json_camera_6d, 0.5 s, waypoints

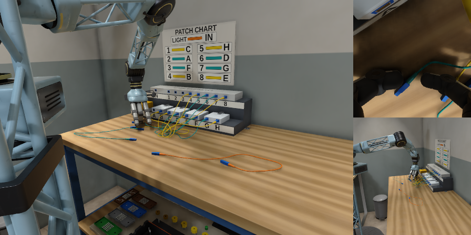R -197 23 1160, 6 98 17, 31 14 -94, 24, tips 0 -25 158, 30 124 157, 0 23 160, -30 125 157. Base. Camera 347, -4 -96 -28
{"arm": {"position": [-0.197, 0.023, 1.160], "rotation": [0.947, -0.114, 0.299, 0.313, 0.142, -0.939], "gripper": 0.024, "thumb": [0.000, -0.025, 0.158], "index": [0.030, 0.124, 0.157], "middle": [0.000, 0.023, 0.160], "ring": [-0.030, 0.125, 0.157]}, "base": [0.000, 0.000, 0.000]}

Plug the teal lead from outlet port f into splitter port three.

{"arm": {"position": [-0.194, 0.024, 1.153], "rotation": [0.928, -0.129, 0.350, 0.366, 0.134, -0.921], "gripper": 0.025, "thumb": [0.000, -0.025, 0.158], "index": [0.030, 0.124, 0.158], "middle": [0.000, 0.022, 0.160], "ring": [-0.030, 0.124, 0.157]}, "base": [0.000, 0.000, 0.000]}
